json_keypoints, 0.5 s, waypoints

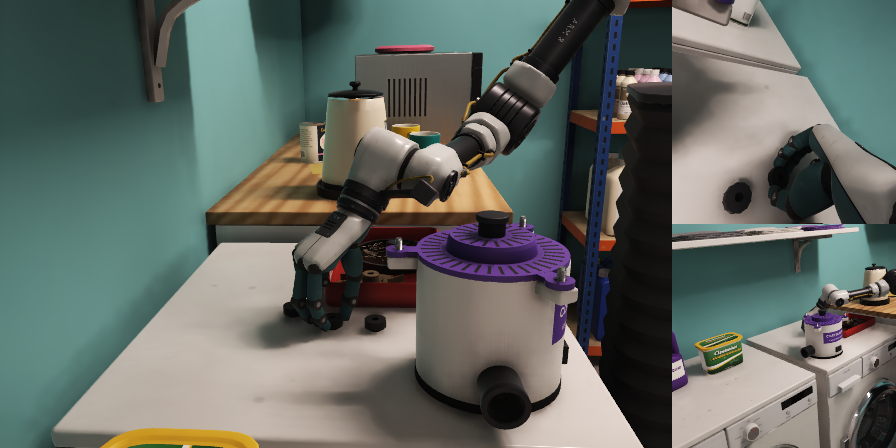R 475 -537 18, 0 0 -100, 82 -57 0, 21, tips 15 27 124, 24 63 125, 6 63 125, -10 40 61, -21 40 55. Base. Camera 1133 -267 354, -89 -35 -28, -36 93 -3
{"arm": {"points": [475.3, -537.3, 137.9, 458.3, -525.5, 17.9, 492.0, -548.6, 17.8], "thumb": [15.5, 27.1, 123.8], "index": [24.0, 62.8, 125.1], "middle": [6.3, 63.1, 124.9], "ring": [-9.8, 40.3, 61.2], "little": [-20.9, 39.8, 55.0]}, "base": [0.0, 0.0, 0.000]}

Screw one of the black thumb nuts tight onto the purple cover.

{"arm": {"points": [479.2, -528.4, 202.1, 467.9, -520.0, 82.2, 489.6, -534.9, 82.0], "thumb": [16.8, 40.3, 120.3], "index": [22.8, 56.7, 123.2], "middle": [6.2, 56.2, 122.9], "ring": [-9.8, 41.1, 56.6], "little": [-21.2, 40.6, 52.0]}, "base": [0.9, 0.1, 0.000]}
